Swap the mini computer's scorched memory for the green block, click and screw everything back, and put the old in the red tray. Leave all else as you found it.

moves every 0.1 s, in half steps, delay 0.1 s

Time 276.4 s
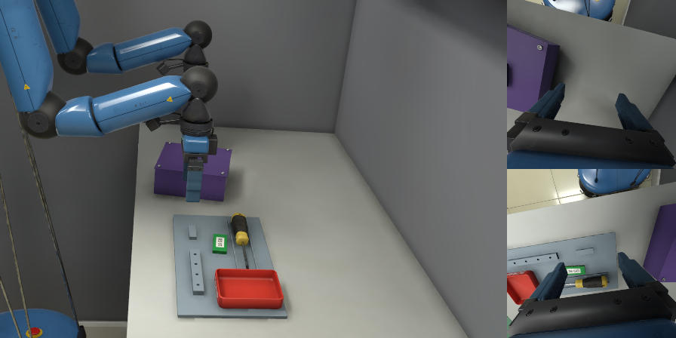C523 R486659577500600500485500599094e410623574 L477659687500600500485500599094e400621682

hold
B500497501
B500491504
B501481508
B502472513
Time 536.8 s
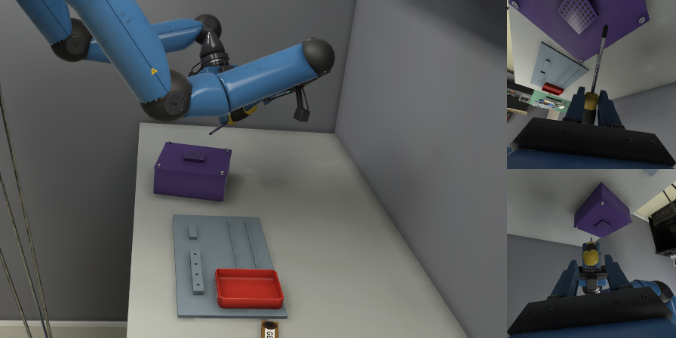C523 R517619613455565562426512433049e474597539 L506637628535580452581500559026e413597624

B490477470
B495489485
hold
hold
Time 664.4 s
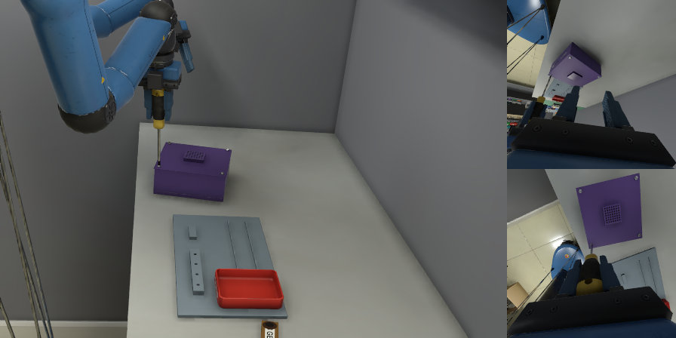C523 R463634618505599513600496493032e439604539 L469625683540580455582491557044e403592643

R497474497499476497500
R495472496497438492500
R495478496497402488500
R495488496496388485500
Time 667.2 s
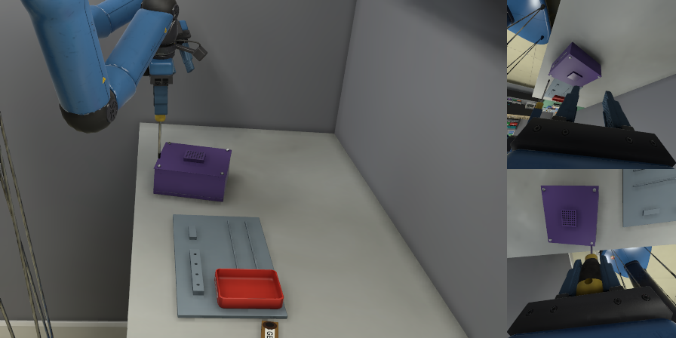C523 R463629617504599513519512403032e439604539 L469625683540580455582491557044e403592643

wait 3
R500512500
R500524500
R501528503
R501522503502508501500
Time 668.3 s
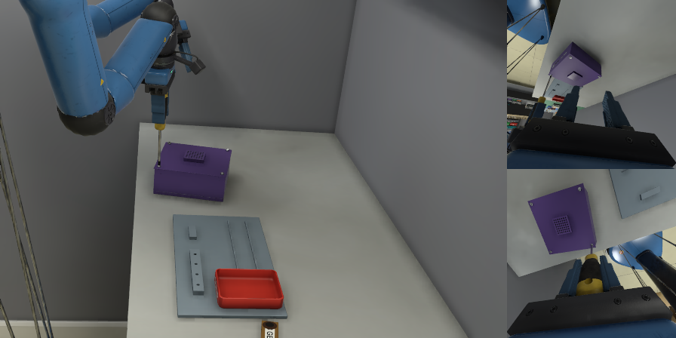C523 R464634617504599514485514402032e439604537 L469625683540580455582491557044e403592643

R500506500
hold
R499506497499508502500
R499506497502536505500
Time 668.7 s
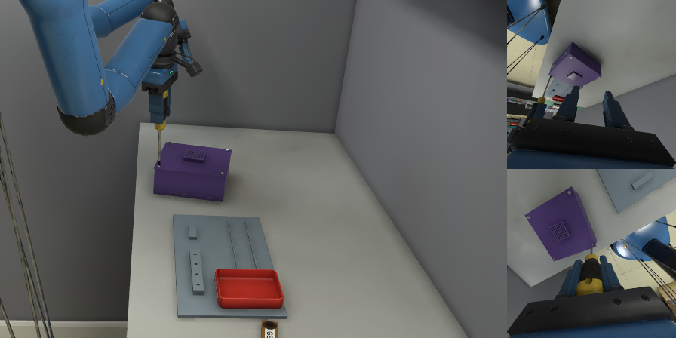C523 R464634617504599514475514404032e439604537 L469625683540580455582491557044e403592643

R499506497502566510500
R497506497503582512500
R497506497503580512500
R499506497501552507500
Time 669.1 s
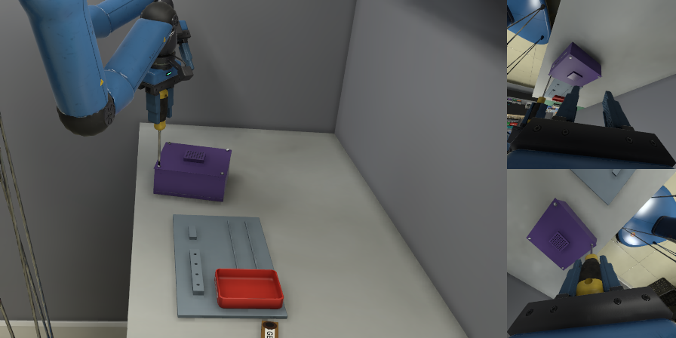C523 R463635616504599514439513422032e439605537 L469625683540580455582491557044e403592643

hold
hold
hold
hold
hold
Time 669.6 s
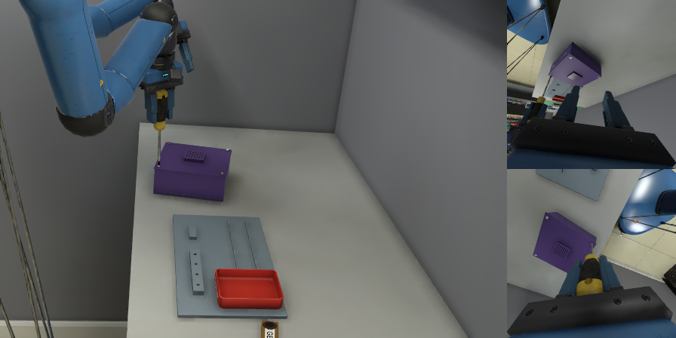C523 R463635616504599514423512437032e439605537 L469625683540580455582491557044e403592643

hold
R499488497498494499500 L513500480500500500497
R501472494500486500500 L526500455499502502500
R520472489501486507500 L538500432
R545490482504490517500 L548498414499502502500
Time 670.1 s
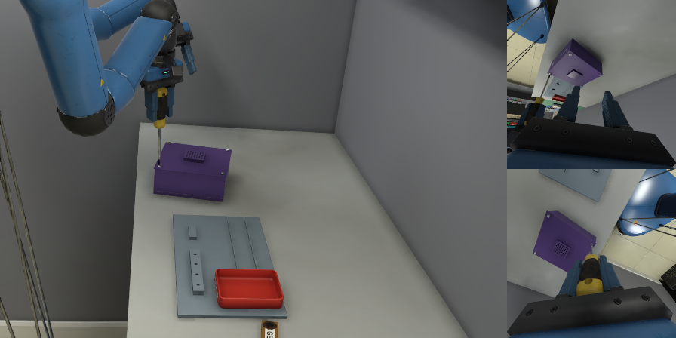C523 R463632616504599514427512433032e439605537 L472626679539580455582492556041e404594640

R568502475510494526500 L554500406498502504500
R586504472517494531500 L556500406498502504500
R594504473523496532500 L555502408497502503500
R595504476526500531500 L552502409497504503500
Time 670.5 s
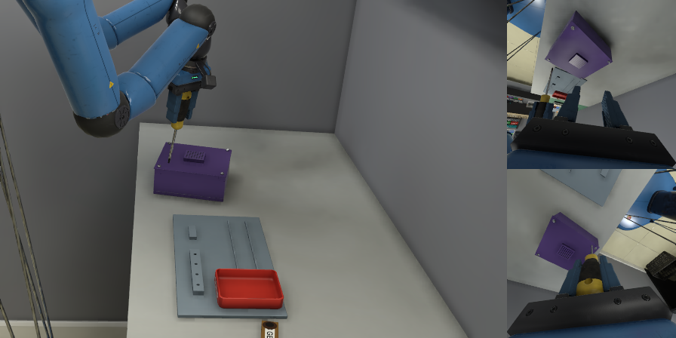C523 R477631611485597521429504429032e448604535 L483625659537581454583494555041e408597631

R595502476531502529500 L552500409
R595500476535506526500 L552498409497502501500
R595498476539510521500 L550500408497502503500
R592498479540512517500 L550500408497504503500
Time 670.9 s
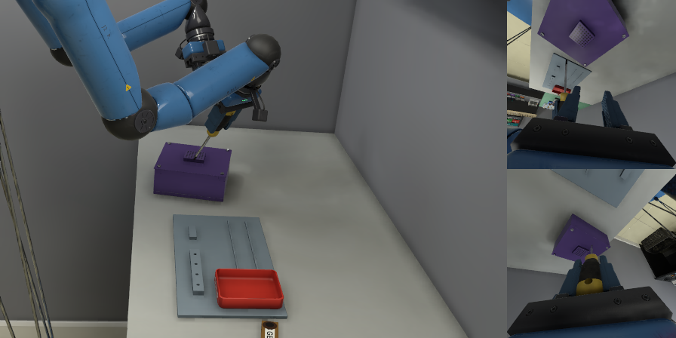C523 R499632606464583542428504431032e460602530 L495626639534581452584497554041e412599623

R575498482534512512500 L552500409
R553498488525510508500 L550498415497502501500
R527500494512506503500 L538498432497502501500
L526500455
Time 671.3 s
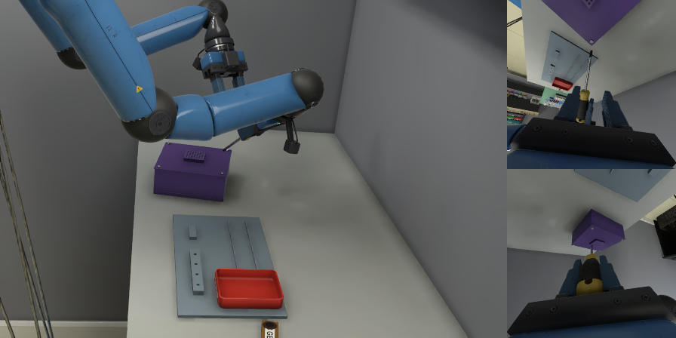C523 R515632602460565565421512439032e469599525 L506626619531581450585499552041e417598616

R497498501500500500500 L512500477
hold
hold
hold
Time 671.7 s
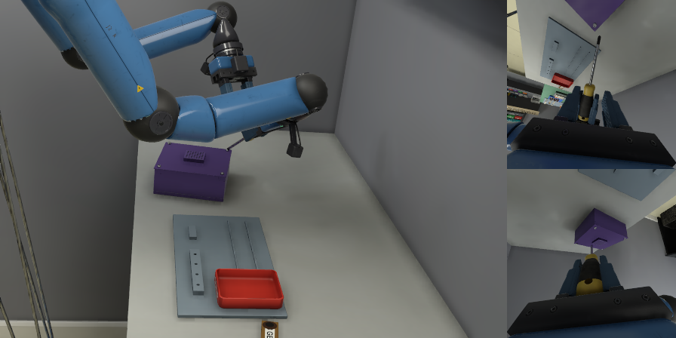C523 R516632602461564566421513440032e469599525 L510626613531580449586500551041e420597614

B500499499
B500493489
B499482472
B497472456
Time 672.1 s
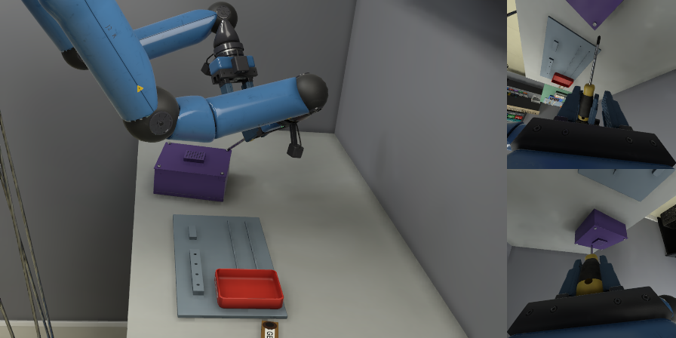C523 R517632600462565566420513441032e469599523 L511626611530580448586500550041e421597613

B497467450
B497470455
R500498492 B498479469
B499492487
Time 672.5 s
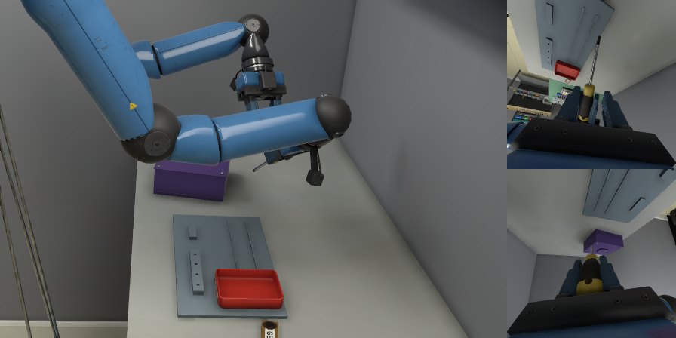C523 R531632568471564571413513453032e472599500 L526626580523580445592500538041e436597595

hold
L490498526496500499500
hold
hold
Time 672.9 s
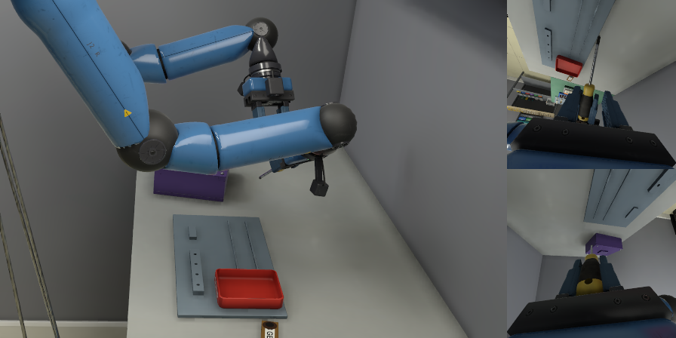C523 R531632564473565571412513455032e471599496 L527626576522580444593500536041e438597592

hold
hold
hold
hold
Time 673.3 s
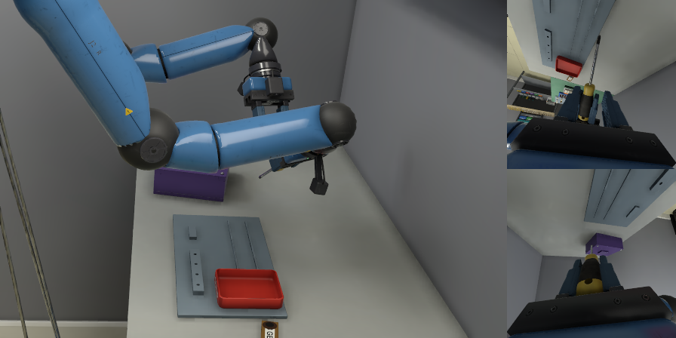C523 R532632563473564572412513455032e472599496 L528626575521580444593500536041e438597592

hold
L500508492 B500500500
L507518471
L509528461
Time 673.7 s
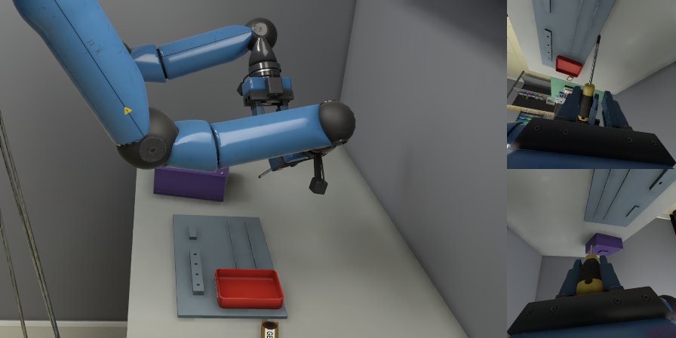C523 R531632564473565571412513455032e472599496 L527627575522580444593500536041e438597592

L511532464
L508532473
L506526483
L501514494
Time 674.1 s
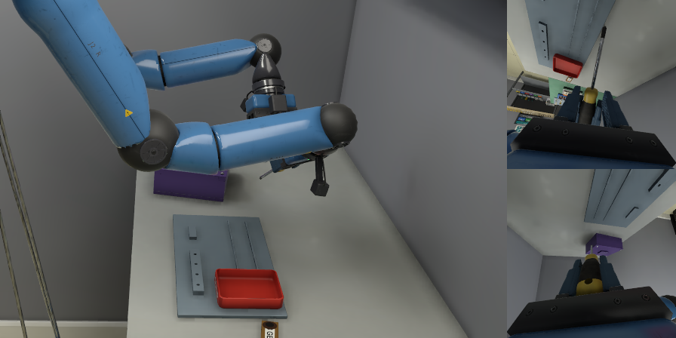C523 R532632562473564572412513455032e472599495 L530633567521580444593500536041e439597589

hold
hold
L499498498502500500460
hold
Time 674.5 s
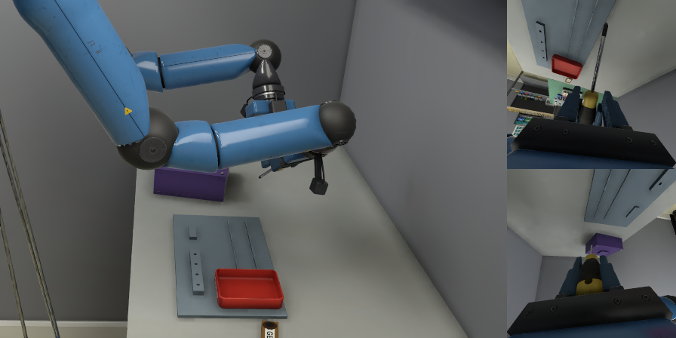C523 R531632564473565571412513455032e472599496 L530635566521580444593500536041e439597588

L500500498
hold
hold
hold
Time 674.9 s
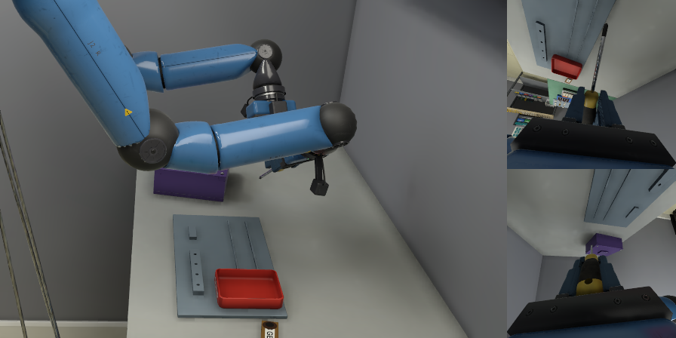C523 R531632563473564572412513455032e472599496 L530635566521581445593500536027e439597588

hold
hold
R500498498500500500515
hold
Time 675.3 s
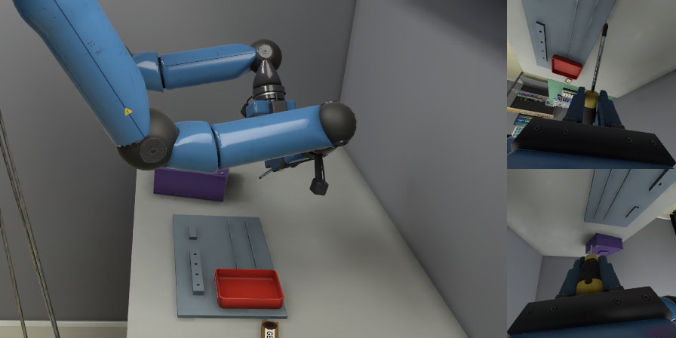C523 R531632563473565571412513455032e472599496 L530635566521581445593500536026e439597588

hold
hold
hold
R498500500
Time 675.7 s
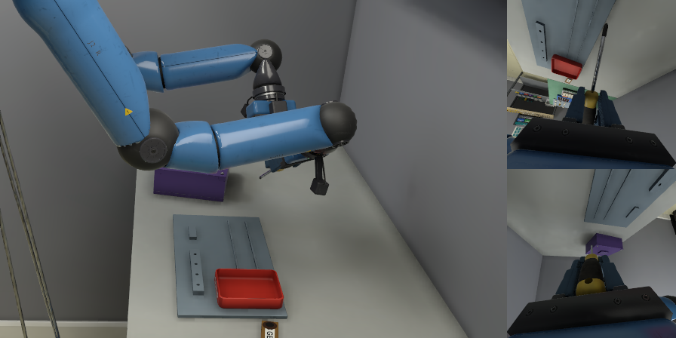C523 R532632563473565571412513455046e472599496 L530635566521581445593500536026e439597588

hold
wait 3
R500496498
R506484483
R513468464
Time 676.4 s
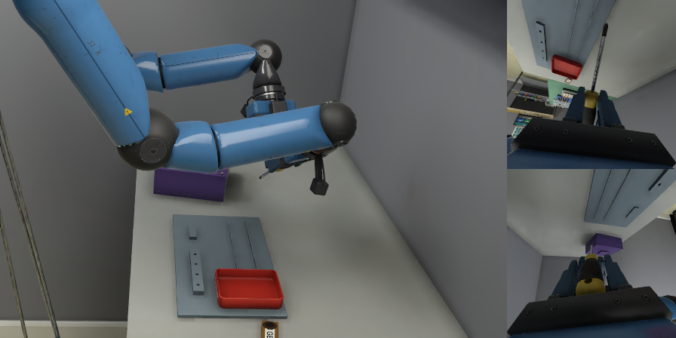C523 R531632563473565571412513455047e472599496 L530635566521581445593500536026e439597588

R519454447
R523446440 L498500500500498500500
R521452447 L496506499500486510500
R514468458500500500494 L494516499499470522500
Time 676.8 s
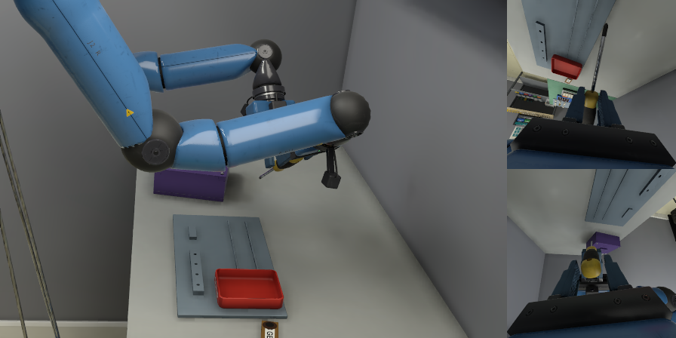C523 R535623553473565571412513455047e474598492 L530635566521581445593500536026e439597588

R503502460491508502500 L490528500497450536500
R496538456481516502500 L486538499499434547500
R490566440473522502500 L484542498500422553500
R487582425465526502500 L482544498502412554500
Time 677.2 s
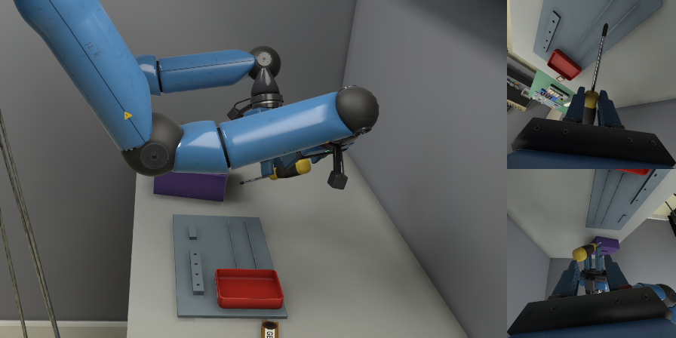C523 R537623543477569569409510460043e473599489 L528642566518585451572523566026e438598586

R487588417463528501500 L482546498504408550500
R489588415461526499500 L482546500507408549500
R487588417461524499500 L484546500508406545500
R487588417461524499500 L484546500511404540500
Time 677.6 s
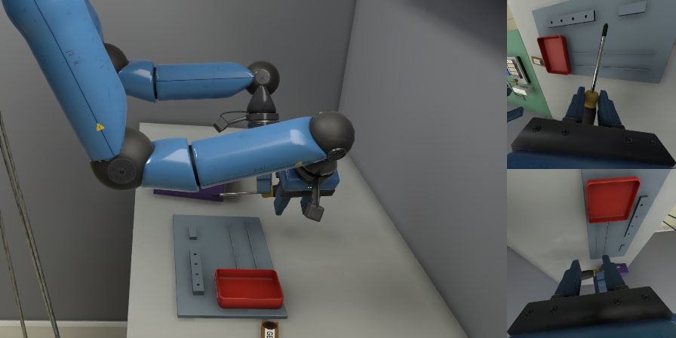C523 R534641525489585551403500478041e463605485 L524652565512593464502536593026e437598583

R487588415459522499500 L484548500512402536500
R485586414460520497500 L484548500513400532500
R485584416460516497500 L482546498514400526500
R486580419460514495500 L482546498518400521500
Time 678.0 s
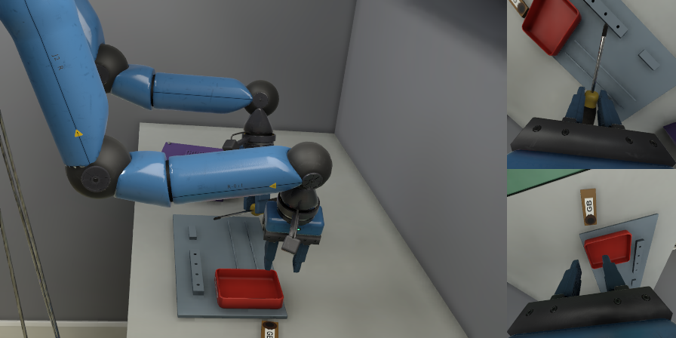C523 R532661507496597525400497495041e454608484 L521663566505598479430518569026e438598580

R489564434468510496500 L484544500519406517500
R493546453478508497500 L485538501516416512500
R495524476488504499500 L490528500513436507500
L492520500510456502500
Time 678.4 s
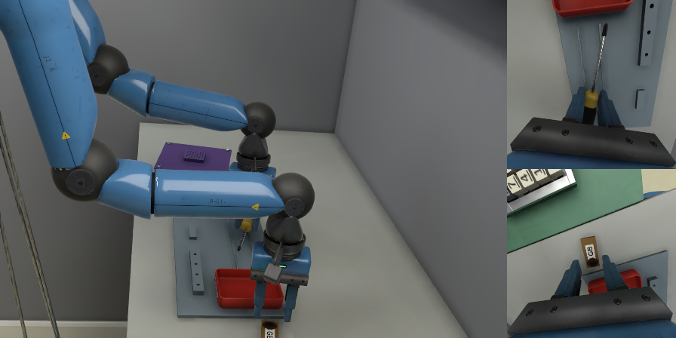C523 R529675492500600502400500504041e450609483 L517673565501600495400501508026e439597576

R502498500498500500500 L496508501504478501500
L498502500500494500500
hold
L500498500500500500500
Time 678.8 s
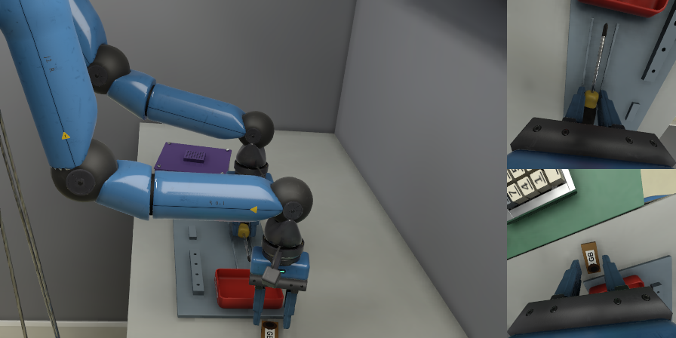C523 R529676491500600499400500504041e450609483 L516676565500600499401500487026e439597575

hold
hold
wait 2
R499520504 L498510500
R501538506502500499500 L498522500502500500500
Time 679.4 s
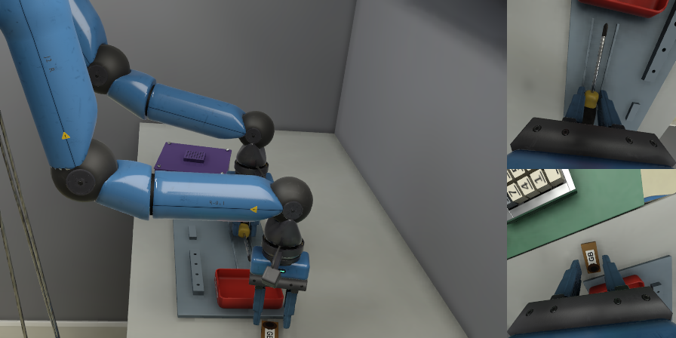C523 R529677491500600499400500504041e450609483 L516676565500600499401500487026e439597575

R501536504 L499526498
R500526502 L500520498
R500514500 L500512500
R500504500
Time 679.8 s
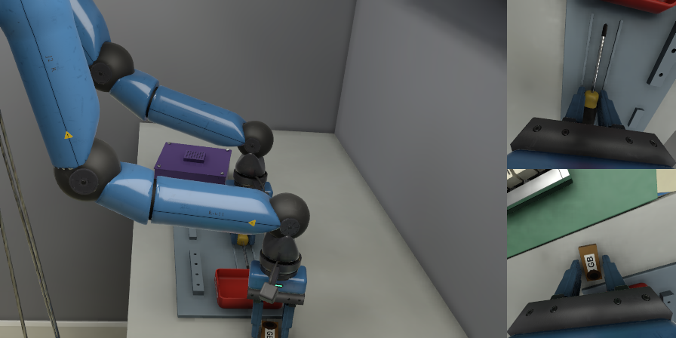C523 R529684492500600500400500504041e451609483 L516680565499600500401500487026e441595575

hold
R500500500500500500460 L500504502500500500511
hold
hold
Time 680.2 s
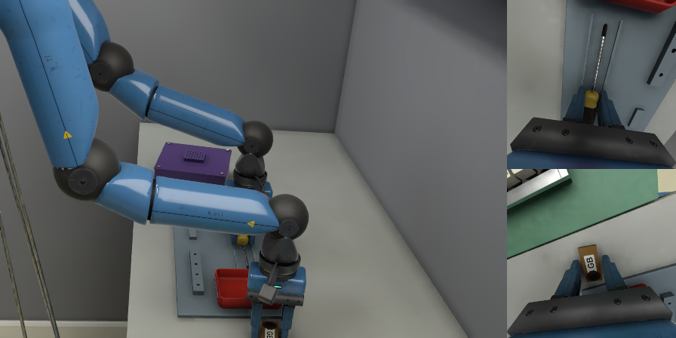C523 R529684492501600500400501504041e451609483 L516680565500600500401500487026e441595575

hold
R500500502
L500500500
hold
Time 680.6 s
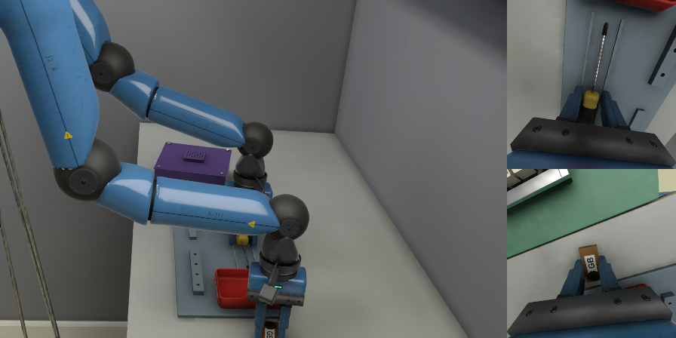C523 R529684492501600501400501504029e451609483 L516681565500600500401500487037e441595575

hold
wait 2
R499474506500496502500 L500474500
R494450517500492502500 L500448502
R483444545500488500500 L496432516
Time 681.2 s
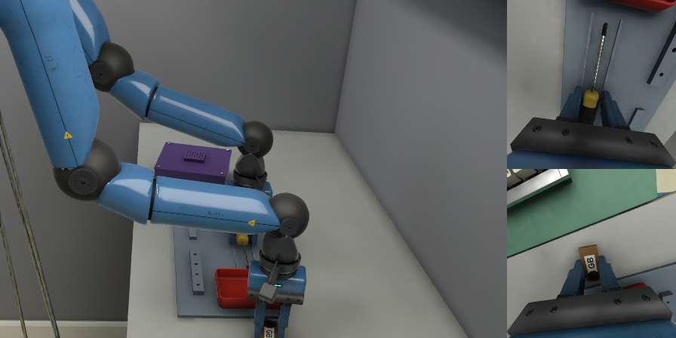C523 R529682492500600500400500503029e451609483 L516679565500600500401500487037e441596575

R470454575500486500500 L494426534
R463470594500486500500 L491430555500498500500
R462488598500486502500 L490440569
R472498582500488502500 L491454564
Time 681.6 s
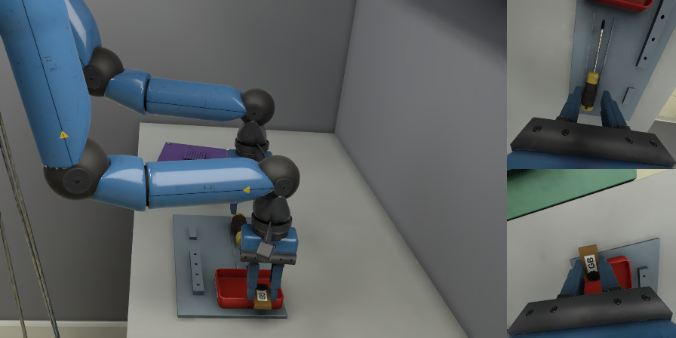C523 R524672507500600500400500493029e446610486 L515663572500600500401500487037e435599578

R482500557500490500500 L495468548
R489502528 L498484526
R496502507 L499494506
hold
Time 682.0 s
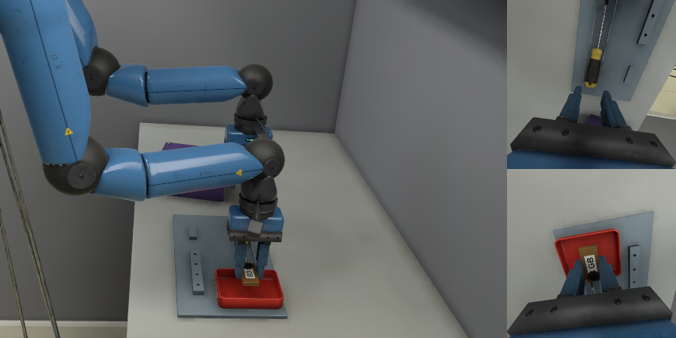C523 R519672520500600499401500486029e446610489 L514656583500600500401500487037e434600582

R500498498
hold
hold
hold
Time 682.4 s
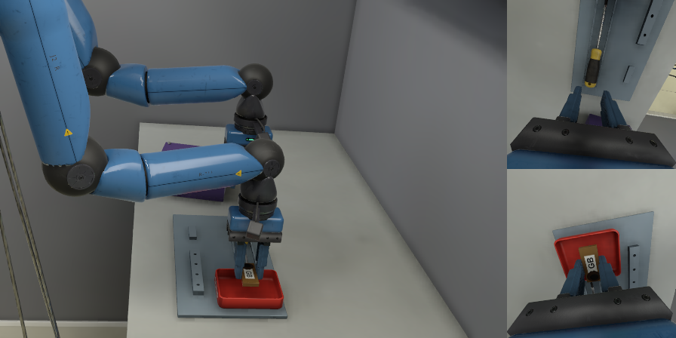C523 R519672520500600500401500486029e446610489 L514656582500600500401500487037e434600582

hold
hold
R502522500502502500500
R506544501
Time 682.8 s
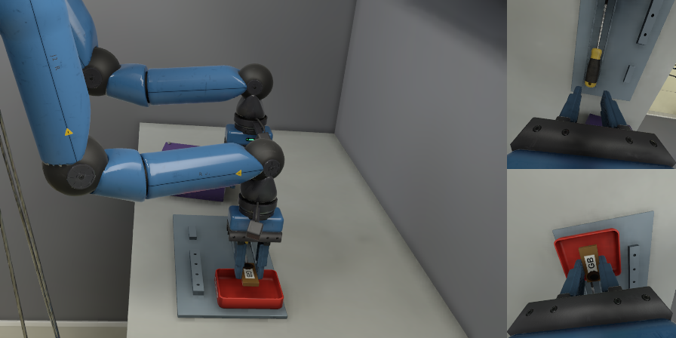C523 R519672520500600499401500486029e446610489 L514656583500600500401500487037e434600582

R504542501
R502530500
R500516500
hold
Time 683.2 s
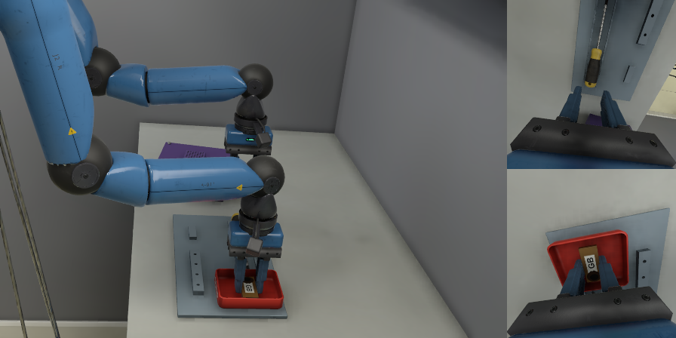C523 R520681520500600500401500487029e447609489 L514656583500600500401500487037e434600582

hold
R498502500500500500511
hold
hold
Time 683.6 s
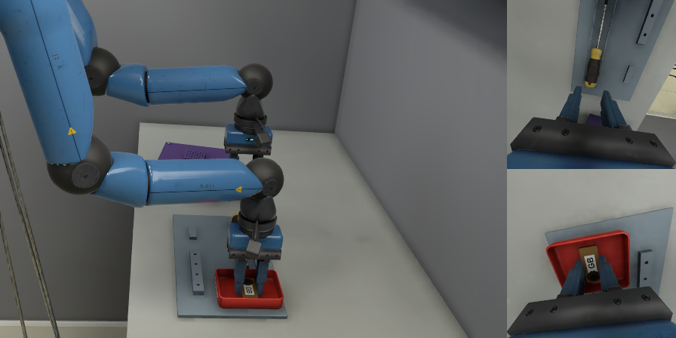C523 R520681520500600500401500487029e447609489 L514656583500600500401500487037e434600582

hold
hold
hold
R500486500
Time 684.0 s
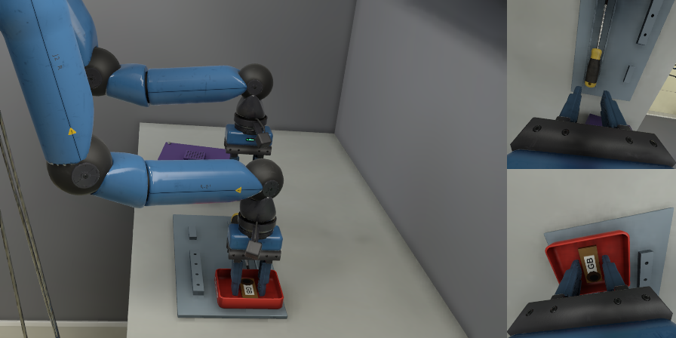C523 R520681520500600500401500487040e447609489 L514656583500600500401500487037e434600582

R500462500
R500438500
R500416500
R500416500
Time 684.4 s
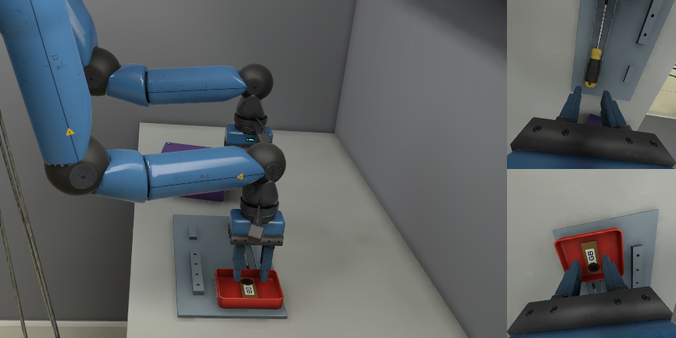C523 R520671520500600500401500487040e446610489 L514656583500600500401500487037e434600582

R500434500
R500458500
hold
hold
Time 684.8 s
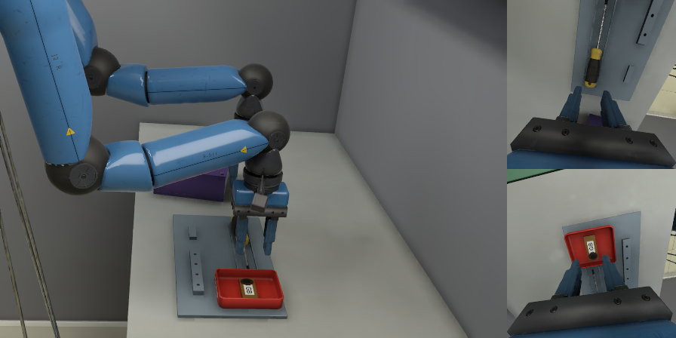C523 R520659520500600500401500487040e447609489 L514656583500600500401500487037e434600582

hold
hold
R498498500
hold
hold
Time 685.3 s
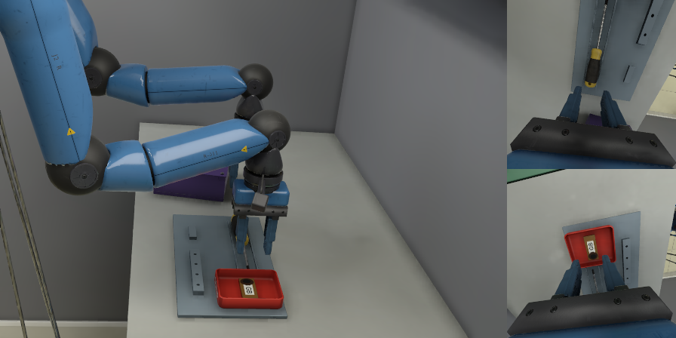C523 R520659520500600500401500487040e447609489 L514656583500600500401500487037e434600582

hold
hold
hold
R500500500
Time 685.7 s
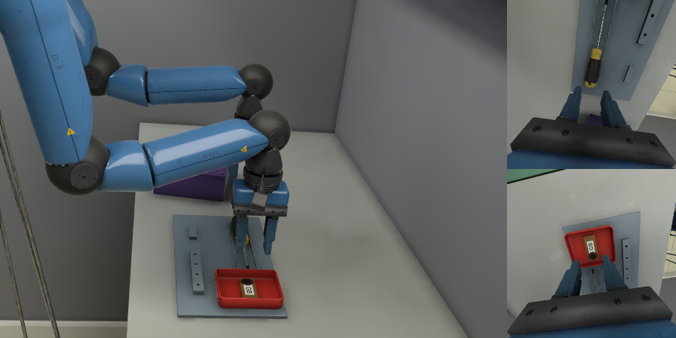C523 R520659520500600500401500487040e447609489 L514656583500600500401500487037e434600582

hold
hold
hold
hold
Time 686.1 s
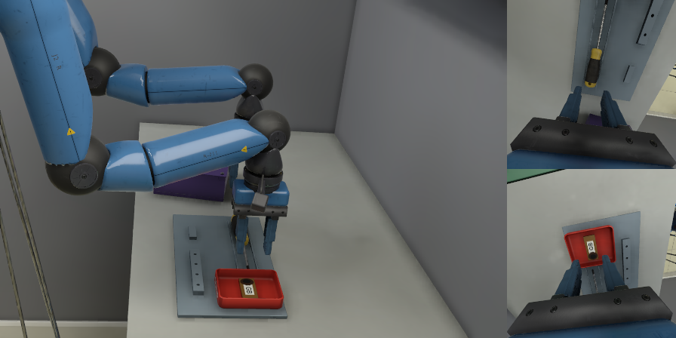C523 R520659520500600500401500487040e447609489 L514656583500600500401500487037e434600582

done
